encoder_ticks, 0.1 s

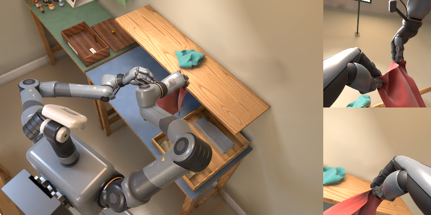R joints 139 60 -124 130 44 -76 137, 597 -70 1332, 64 -1 -77, 71 -39 59, 0, tips 13 39 124, 24 48 124, 6 52 125, -13 47 121. L joints 29 69 -43 124 69 26 11, 568 67 1252, 47 -86 -22, -27 10 -96, 0, tips 14 -40 123, 24 -49 124, 6 -51 126, -13 -48 121. Torso joints 760. Base. Camera -99 -447 2259, 47 32 -82, 61 -79 5
3632,2728,632,3527,2553,1183,3608,0,13,39,124,24,48,124,6,52,125,-13,47,121,2377,2834,1560,3456,2833,2341,2174,0,14,-40,123,24,-49,124,6,-51,126,-13,-48,121,760,0,0,2048

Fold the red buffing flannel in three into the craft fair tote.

3609,2760,634,3549,2499,1188,3591,0,22,73,107,22,29,115,6,42,120,-13,48,121,2404,2890,1571,3483,2859,2252,2214,0,21,-72,107,22,-30,115,6,-38,119,-13,-48,121,759,0,0,2048
